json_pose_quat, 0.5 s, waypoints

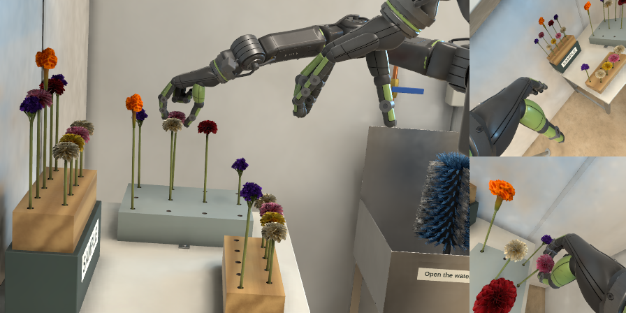R 650 -431 242, 24 -6 -97, 90 -36 25, 36, tips 15 21 125, 23 73 125, 6 71 125, -10 41 61, -21 40 56. L 532 335 427, 0 0 -100, -87 50 0, 96, tips 15 12 123, 21 -106 124, 4 -106 125, -13 -107 122, -28 -104 102. Base. Camera 906 1318 631, -21 -94 -26, -98 20 8
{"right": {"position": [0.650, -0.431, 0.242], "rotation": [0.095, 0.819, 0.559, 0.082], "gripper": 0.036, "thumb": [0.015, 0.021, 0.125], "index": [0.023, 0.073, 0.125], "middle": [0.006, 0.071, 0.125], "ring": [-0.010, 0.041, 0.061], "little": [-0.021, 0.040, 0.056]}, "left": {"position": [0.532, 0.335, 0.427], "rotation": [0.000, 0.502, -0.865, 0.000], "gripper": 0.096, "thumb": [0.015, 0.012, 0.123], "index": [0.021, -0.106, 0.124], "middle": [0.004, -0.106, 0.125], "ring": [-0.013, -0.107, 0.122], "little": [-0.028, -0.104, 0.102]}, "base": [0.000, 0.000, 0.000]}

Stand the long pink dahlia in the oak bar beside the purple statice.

{"right": {"position": [0.650, -0.430, 0.296], "gripper": 0.032, "thumb": [0.015, 0.023, 0.125], "index": [0.023, 0.070, 0.125], "middle": [0.006, 0.070, 0.125], "ring": [-0.010, 0.041, 0.062]}}
